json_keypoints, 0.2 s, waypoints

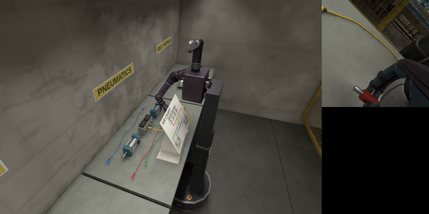R 340 -212 58, 1 2 -100, -100 -10 -1, 11, tips 12 23 105, 21 46 105, 6 47 106, -8 35 48, -18 34 43. Base. Camera -197 1148 1132, 34 -75 -56, -91 -41 0
{"arm": {"points": [338.7, -213.3, 177.7, 355.1, -210.0, 57.9, 324.6, -213.0, 57.6], "thumb": [12.4, 23.3, 105.1], "index": [20.7, 46.3, 105.2], "middle": [5.9, 46.8, 105.5], "ring": [-8.3, 35.1, 47.6], "little": [-17.9, 33.9, 43.2]}, "base": [0.0, 0.0, 0.000]}

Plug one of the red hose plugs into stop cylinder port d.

{"arm": {"points": [339.1, -223.9, 193.3, 353.4, -215.2, 74.1, 334.1, -220.4, 73.1], "thumb": [14.1, 42.4, 99.5], "index": [18.7, 38.8, 102.2], "middle": [4.8, 39.5, 102.0], "ring": [-8.9, 35.6, 47.0], "little": [-17.7, 34.4, 43.3]}, "base": [-0.1, 0.0, 0.000]}
